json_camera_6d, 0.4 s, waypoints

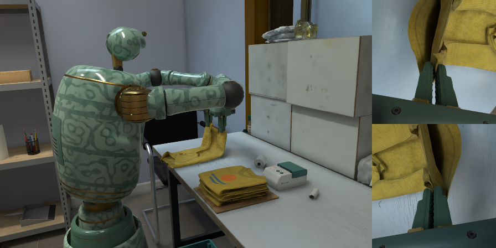R 165 26 1364, 2 95 31, 87 -17 46, 3. L 112 0 1462, 9 98 18, -88 16 -46, 6. Base. Camera 1228, -6 -97 -24
{"right": {"position": [0.165, 0.026, 1.364], "rotation": [-0.491, -0.258, 0.832, 0.871, -0.171, 0.461], "gripper": 0.003}, "left": {"position": [0.112, 0.000, 1.462], "rotation": [0.475, 0.115, -0.873, -0.876, 0.159, -0.456], "gripper": 0.006}, "base": [0.000, 0.000, 0.000]}

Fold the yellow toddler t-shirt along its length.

{"right": {"position": [0.110, 0.017, 1.331], "rotation": [-0.490, -0.263, 0.831, 0.871, -0.171, 0.460], "gripper": 0.000}, "left": {"position": [0.053, -0.009, 1.426], "rotation": [0.471, 0.112, -0.875, -0.879, 0.149, -0.454], "gripper": 0.006}, "base": [0.000, 0.000, 0.000]}
